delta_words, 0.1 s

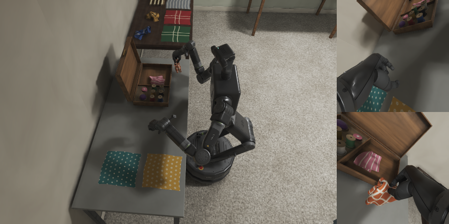R 45 1385 1677, -8 100 1, -98 -9 17, 0, tips 15 35 124, 17 50 125, 6 45 63, -11 43 56, -22 42 51. L -106 1383 933, -1 100 0, 66 0 -75, 22, tips 15 -21 125, 15 -72 126, 7 -44 74, -10 -40 66, -21 -39 59. Base. Camera 2336, -1 78 62, 100 2 0

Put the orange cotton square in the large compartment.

R right 6 down 17 tipright 2t504530487i506471484m500500501r500500500l501499501 L right 0 close 1t500500500i500500500m500500500r500500500l500500500 B500500500
